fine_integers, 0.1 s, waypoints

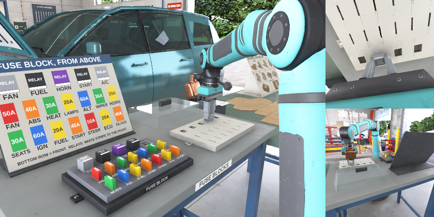R 481 -542 40, 0 0 -100, 18 98 0, 27. Camera 123 389 354, 51 -81 -28, -85 -53 1
48143,-54160,4038,-2912,-31252,-35,2660

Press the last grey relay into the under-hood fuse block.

48158,-54139,5379,-2729,-31335,2,7
